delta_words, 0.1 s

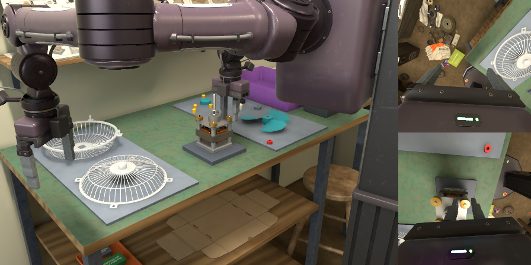R 90 464 1168, 0 100 0, 76 0 -65, 31. L -303 392 713, 0 100 0, 28 0 96, 110. Base. Camera 589, 0 41 91, 100 1 0

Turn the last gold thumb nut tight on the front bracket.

R up 1 ccw 27 open 1 L right 0 B500500500
